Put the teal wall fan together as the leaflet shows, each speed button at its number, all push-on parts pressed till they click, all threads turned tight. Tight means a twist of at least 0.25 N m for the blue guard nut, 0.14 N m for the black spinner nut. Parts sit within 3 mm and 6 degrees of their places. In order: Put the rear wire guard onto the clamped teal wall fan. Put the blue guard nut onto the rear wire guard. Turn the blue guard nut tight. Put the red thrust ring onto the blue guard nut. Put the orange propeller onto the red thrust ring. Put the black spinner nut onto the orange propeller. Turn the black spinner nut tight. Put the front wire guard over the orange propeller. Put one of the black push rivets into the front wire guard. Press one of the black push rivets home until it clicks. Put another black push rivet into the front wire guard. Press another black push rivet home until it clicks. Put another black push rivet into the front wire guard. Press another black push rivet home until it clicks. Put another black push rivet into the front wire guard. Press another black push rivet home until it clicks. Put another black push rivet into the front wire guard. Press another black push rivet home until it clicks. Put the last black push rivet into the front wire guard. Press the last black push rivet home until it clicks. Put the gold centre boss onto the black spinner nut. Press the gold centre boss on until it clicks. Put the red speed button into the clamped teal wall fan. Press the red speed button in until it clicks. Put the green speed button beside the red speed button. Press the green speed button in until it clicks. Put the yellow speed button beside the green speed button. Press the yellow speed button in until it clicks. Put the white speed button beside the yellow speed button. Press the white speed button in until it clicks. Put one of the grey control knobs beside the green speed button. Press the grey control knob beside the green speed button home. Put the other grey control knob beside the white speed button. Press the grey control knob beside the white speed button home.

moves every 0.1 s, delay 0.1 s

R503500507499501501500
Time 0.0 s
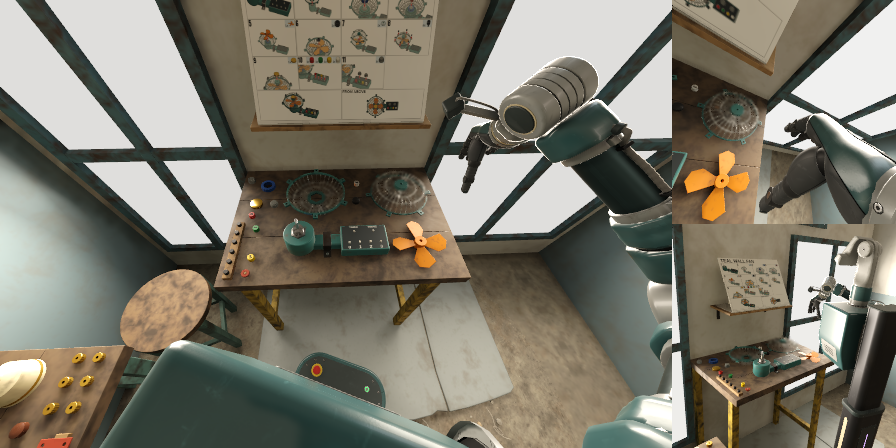C552 R579587354505600498532500595096t515488623i521606624m504606625r487607622l472604602e619572283 E518555

R500494507500500503500 E500490
E499464
E498431
E496402
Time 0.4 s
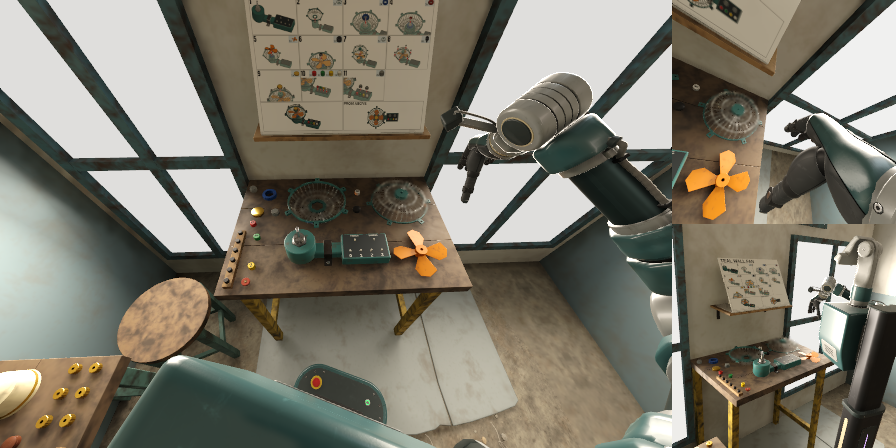C546 R578588353504600498530501595096t515488623i521606624m504606625r487607622l472604602e620574283 E517549

E496390
E496401
E498431
hold
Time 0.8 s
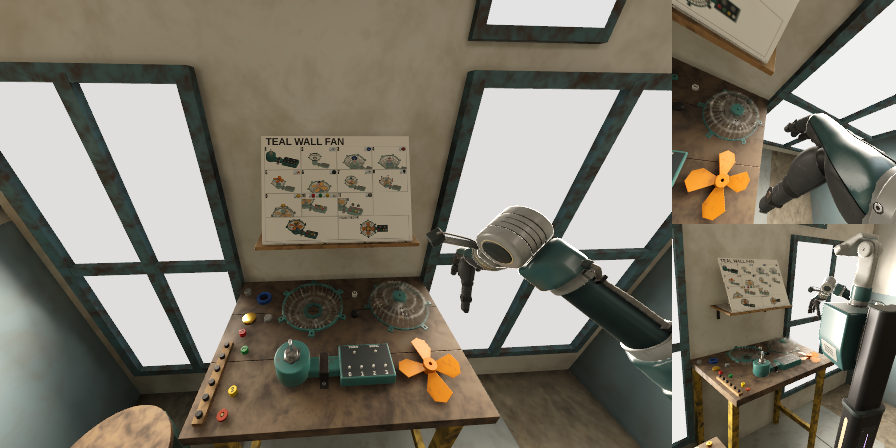C525 R576595352504600498529501596096t515488623i521606624m504606625r487607622l472604602e619581282 E517527

hold
hold
hold
hold
hold
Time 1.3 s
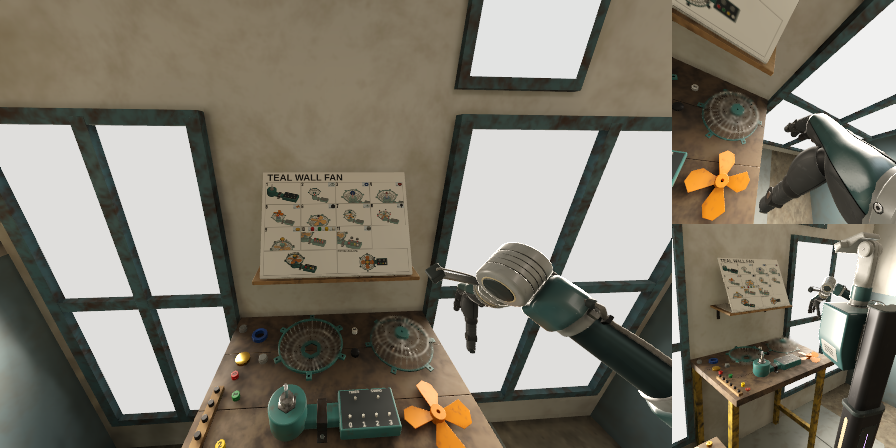C520 R575597352504600498529501596096t515488623i521606624m504606625r487607622l472604602e618583282 E517522

hold
R503503507
R503508507e514498479
R502516506e514507479
R502523506e514513479
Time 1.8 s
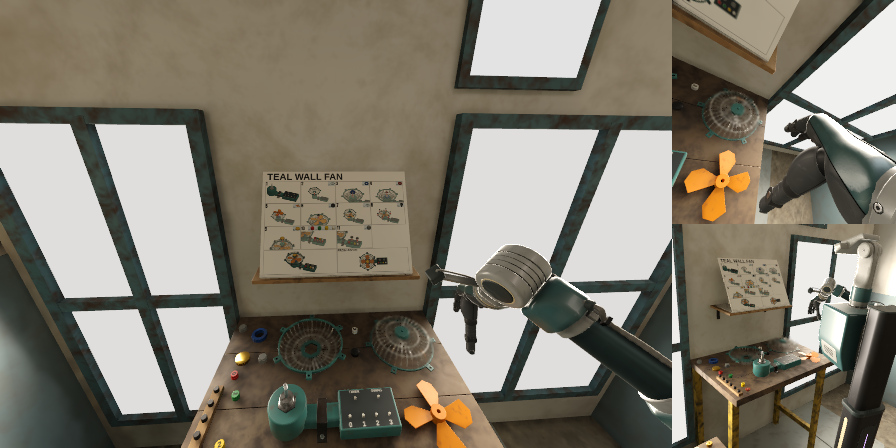C520 R576597352504600498529501596096t515488623i521606624m504606625r487607622l472604602e618582282 E517522

R501527506500501501500e514516478
R501528505500500501500e514517478
R500525505e513515479
R500521505e513512480
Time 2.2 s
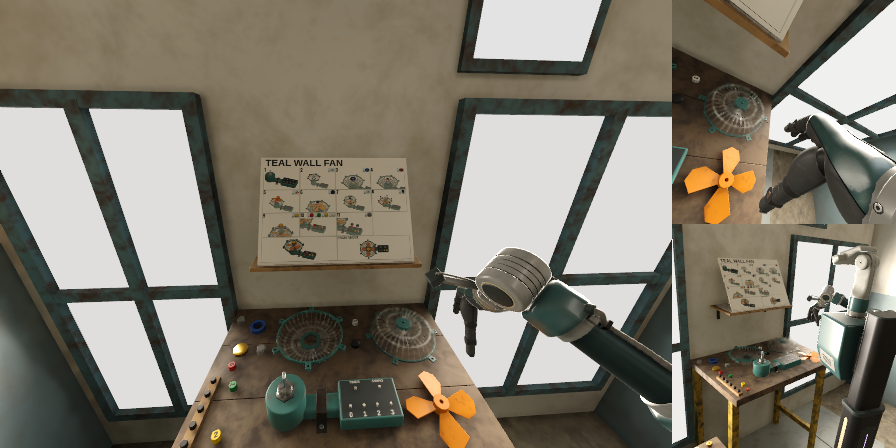C520 R575599351504600498529501596096t515488623i521606624m504606625r487607622l472604602e619582281 E517522

R499521504e513511481
R500523503e513513480
R500524503500500500500e513515480
R499524504e512515481
